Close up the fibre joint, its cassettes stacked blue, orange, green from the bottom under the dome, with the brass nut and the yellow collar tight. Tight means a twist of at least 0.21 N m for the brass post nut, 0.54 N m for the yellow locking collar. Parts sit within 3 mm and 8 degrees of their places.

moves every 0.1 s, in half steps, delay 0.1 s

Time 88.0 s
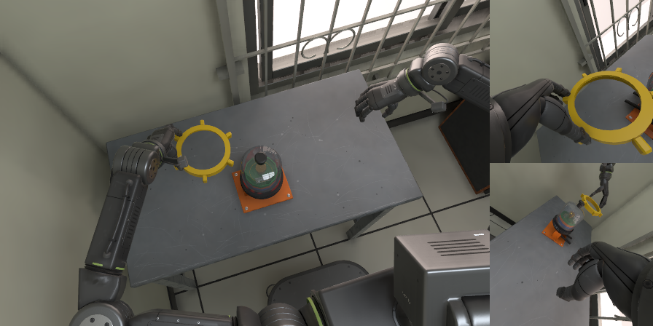C568 R566713363500600500401500488044t512511605i518568606m503568605r490568602l477570592e650683328 L447704338520598502509500400077t513503605i516415605m505412605r490420602l477421590e428669239

L612444487500516500500m497517500e509466526
L618468486501514498500e509468526
L619492484499512498500
L608518485501510498500
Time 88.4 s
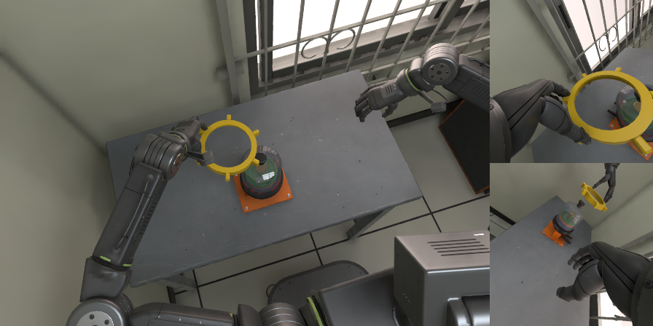C568 R567713363500600500401500488044t512511605i518568606m503568605r490568602l477570592e650683328 L464694336520598500501500400077t513503605i516415605m504412605r490420602l477421590e429664243

L591538489501510498500
L559552492i504513502
L531560494
L512560495
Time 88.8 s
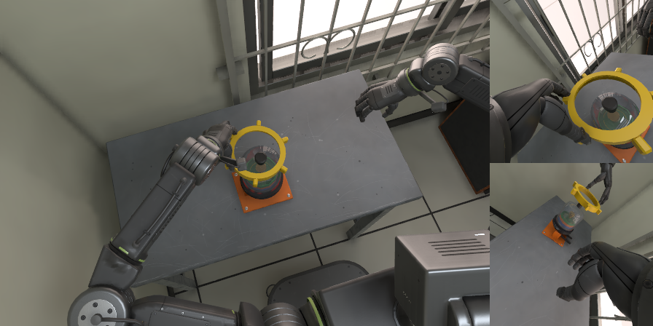C568 R567713363500600500401500488044t512511605i518568606m503568605r490568602l477570592e650683328 L479699334520598499496500400077t513503605i516415605m504412605r490420602l477421590e430662247

L503558497
L501546496m496518500
L501532498
L501518498500500500500
